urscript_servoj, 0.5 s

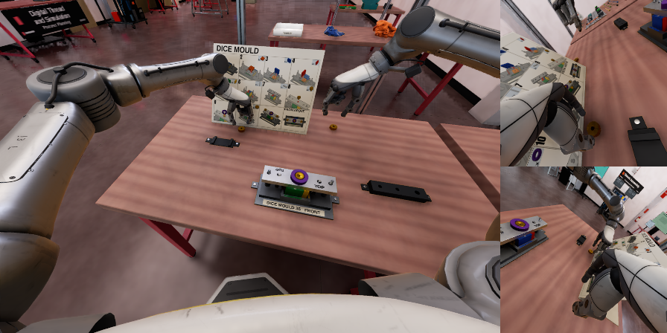R joints 71 84 -57 103 123 -68 -41, 603 -348 154, 0 -1 -100, 29 96 0, 26, tips 14 22 134, 17 80 135, 6 47 80, -11 44 71. L joints 89 31 -79 68 117 -55 -39, 732 -34 49, 0 0 -100, -8 100 0, 26, tips 14 -22 134, 16 -80 136, 7 -47 80, -11 -43 72. Torso joints 633. Base. Camera 133 -10 467, 64 -7 -77, -10 -99 0
servoj([1.2454, 1.4701, -0.9918, 1.7906, 2.1552, -1.1876, -0.7091]) # right
rq_move(192) # right
set_thumb([0.014, 0.022, 0.134]) # right
set_index([0.017, 0.080, 0.135]) # right
set_middle([0.006, 0.047, 0.080]) # right
set_ring([-0.011, 0.044, 0.071]) # right
servoj([1.5595, 0.5399, -1.3764, 1.1939, 2.0482, -0.9642, -0.6739]) # left
rq_move(191) # left
set_thumb([0.014, -0.022, 0.134]) # left
set_index([0.016, -0.080, 0.136]) # left
set_middle([0.007, -0.047, 0.080]) # left
set_ring([-0.011, -0.043, 0.072]) # left
set_torso([0.633])
set_base([0.000, 0.000, 0.0000])

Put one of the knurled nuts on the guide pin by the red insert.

rq_move(193) # right
set_index([0.016, 0.080, 0.135]) # right
set_ring([-0.011, 0.044, 0.070]) # right
servoj([1.5208, 0.5290, -1.3802, 1.2023, 2.0203, -0.9259, -0.6808]) # left
rq_move(192) # left
set_index([0.016, -0.080, 0.135]) # left
set_middle([0.007, -0.047, 0.081]) # left
set_base([0.000, 0.000, 0.0003])
